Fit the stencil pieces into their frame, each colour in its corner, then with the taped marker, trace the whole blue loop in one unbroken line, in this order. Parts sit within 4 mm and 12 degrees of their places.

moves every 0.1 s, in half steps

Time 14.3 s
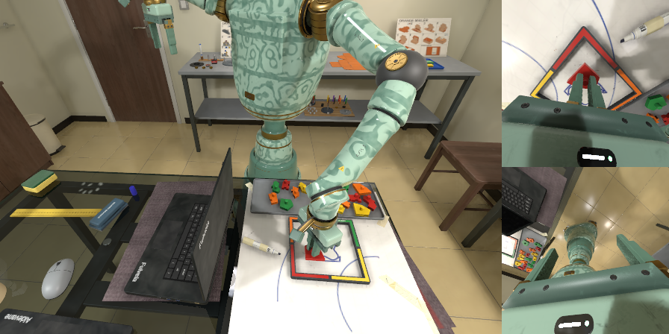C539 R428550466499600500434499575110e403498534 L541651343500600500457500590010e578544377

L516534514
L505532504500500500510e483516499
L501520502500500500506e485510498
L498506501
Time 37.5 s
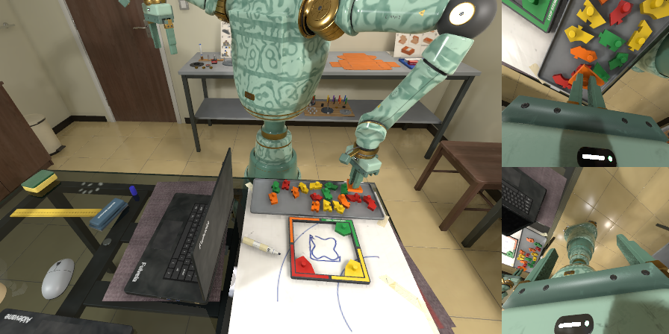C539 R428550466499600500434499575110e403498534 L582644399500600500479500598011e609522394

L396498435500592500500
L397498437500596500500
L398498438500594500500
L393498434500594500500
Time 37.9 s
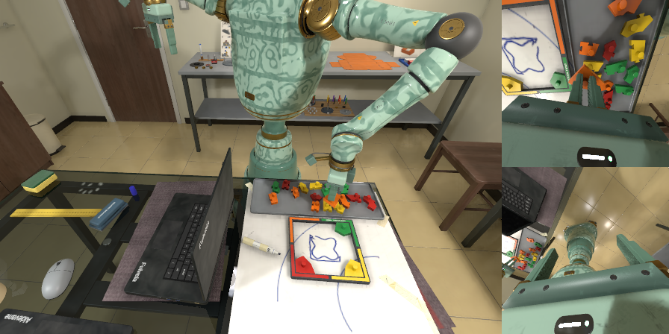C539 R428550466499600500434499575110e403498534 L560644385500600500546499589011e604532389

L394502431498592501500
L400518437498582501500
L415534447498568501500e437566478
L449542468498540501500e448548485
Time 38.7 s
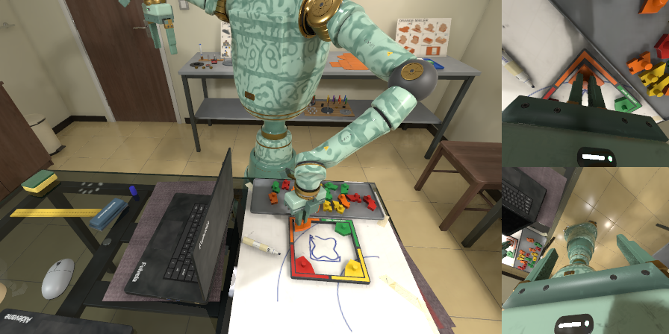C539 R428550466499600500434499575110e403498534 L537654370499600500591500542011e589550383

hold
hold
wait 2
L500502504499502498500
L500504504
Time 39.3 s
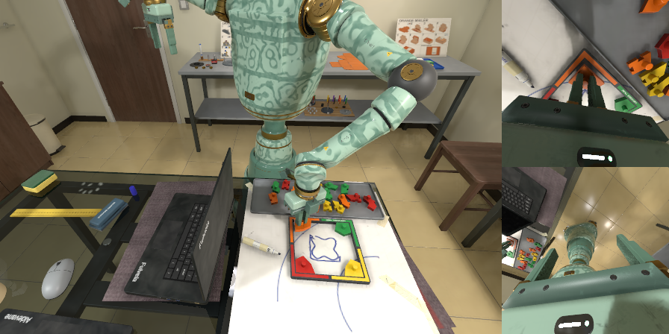C539 R428550466499600500434499575110e403498534 L537654370500600500591500542011e589551383

L500508504
L499510503
L498510504
L498506504
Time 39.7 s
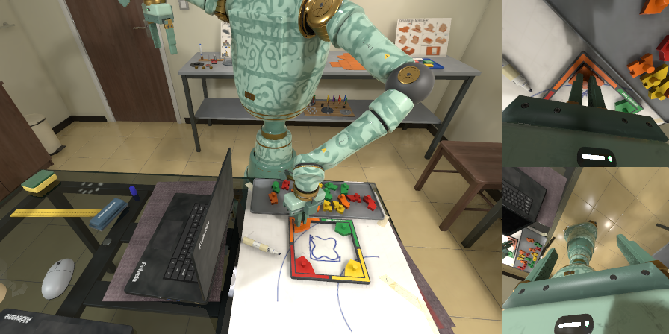C539 R428550466499600500434499575110e403498534 L536656371500600500591500541011e588552384

L498506504
L498506501
hold
L499504503
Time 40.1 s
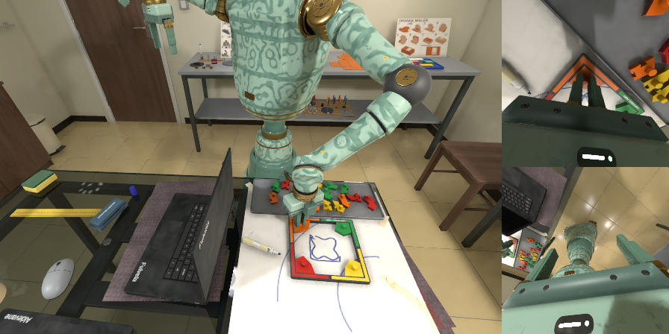C539 R428550466499600500434499575110e403498534 L536658371500600500591500541011e587553384

hold
hold
L501502502501500502510
L501502502501500502508
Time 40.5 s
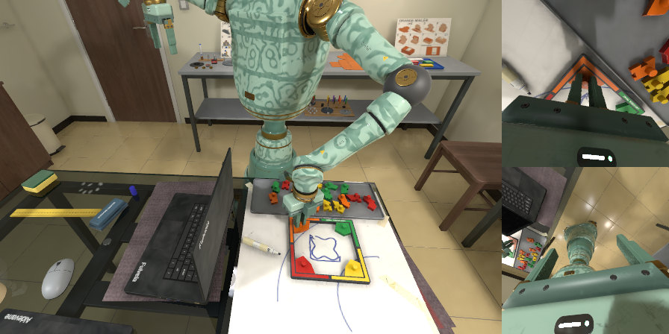C539 R428550466499600500434499575110e403498534 L536658371500600500591500541021e587553384

L500496500
L500480500
L500462504500504500505
L499444529500528500500
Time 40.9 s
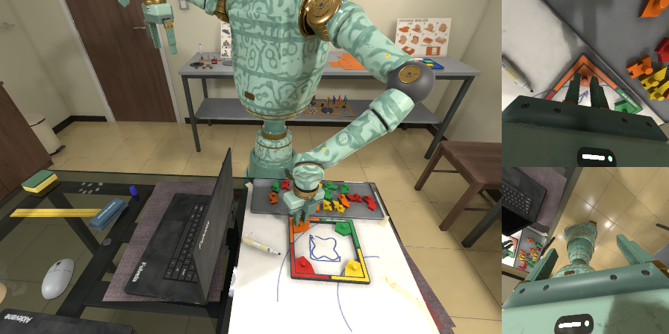C539 R428550466499600500434499575110e403498534 L536654371500600500592500540019e589551384

L500438557501556497500
L500460580501576497500
L499486590500586500500
L500498592500590500500
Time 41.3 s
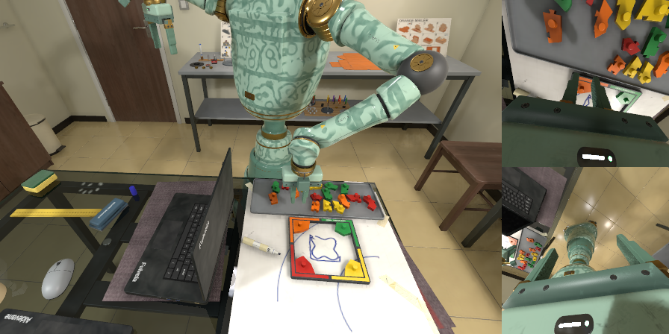C539 R428550466499600500434499575110e403498534 L536645386500600499600500490024e593546384

L499500590502590499500
L498500593502588499500
L500502594502588499500
L498506600500584500500
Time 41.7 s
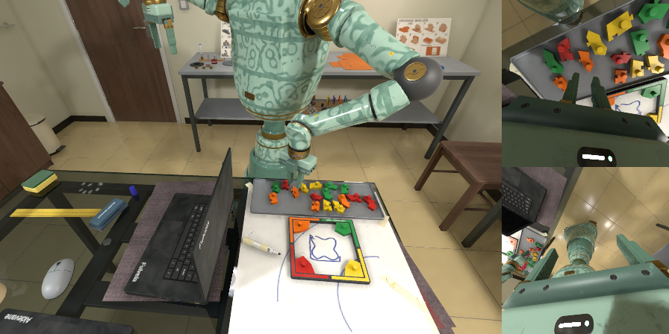C539 R428550466499600500434499575110e403498534 L535645406500600500572500431024e592550385

L499510597500574500500
L499518567500546500500
L499524533500518500500
L500520512
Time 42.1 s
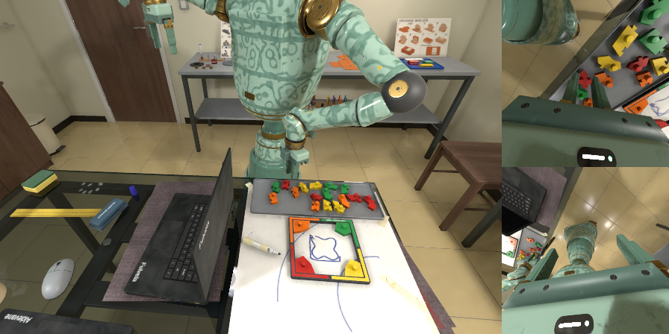C539 R428550466499600500434499575110e403498534 L535649420500600499542500409024e588559387

L500510504
hold
hold
hold
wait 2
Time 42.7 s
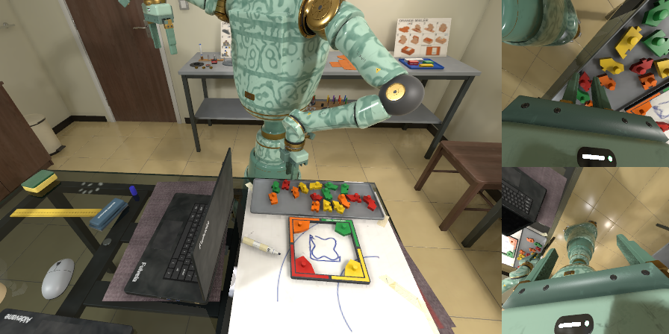C539 R428550466499600500434499575110e403498534 L535650421500600500543500409024e587559387

L487508494
L474516488
L475522490
L487522494
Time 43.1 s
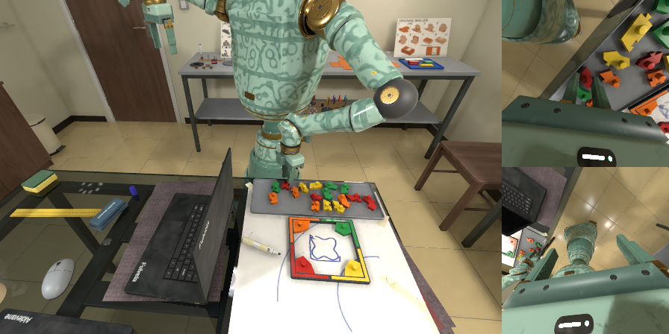C539 R428550466499600500434499575110e403498534 L531654419500600500543500410024e584562387

L496518498
L498512501500500500483
hold
L500502500
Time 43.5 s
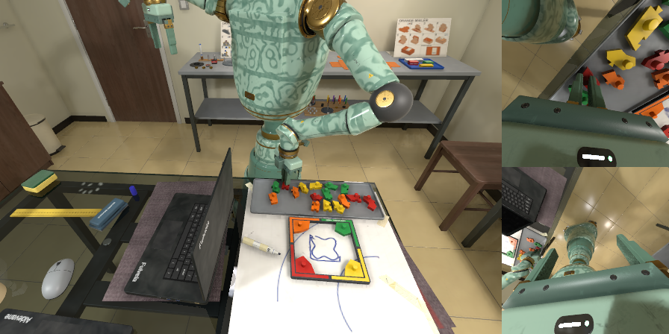C539 R428550466499600500434499575110e403498534 L530656419500600500542500409011e583564387

hold
L502498499
L502480499
L502460496500498500500
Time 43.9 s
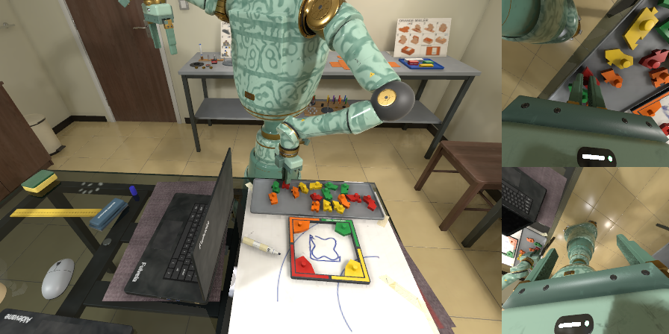C539 R428550466499600500434499575110e403498534 L530654419500600500543500410010e584563387

L504442472500486500500
L508436441500470500500
L514456409502452499500
L518484388500438500500
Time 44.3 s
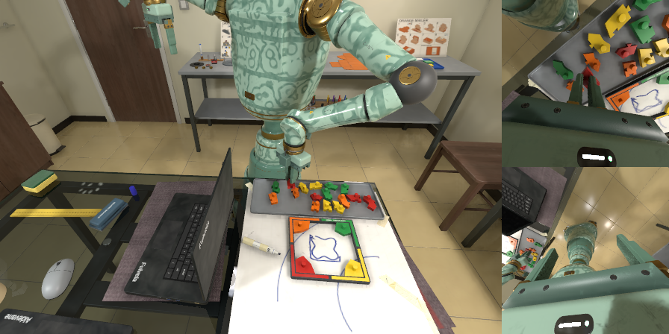C539 R428550466499600500434499575110e403498534 L533644404500600500565500424010e590552384

L519498375500428500500
L519498371498422501500
L520498372498420501500
L519498375498418501500
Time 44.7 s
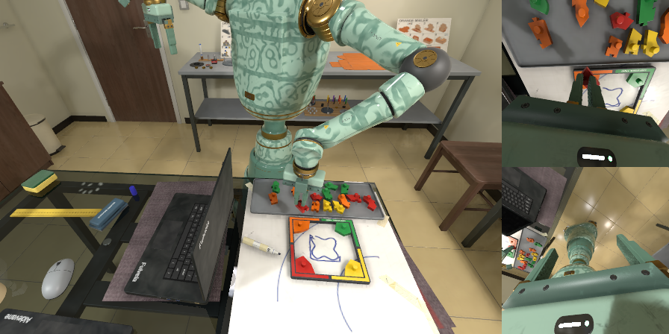C539 R428550466499600500434499575110e403498535 L537644377500600500596500472010e593545384

L519498375498418501500
L520496372498418501500
L519498375500424500500
L520502380500430500500e463516485
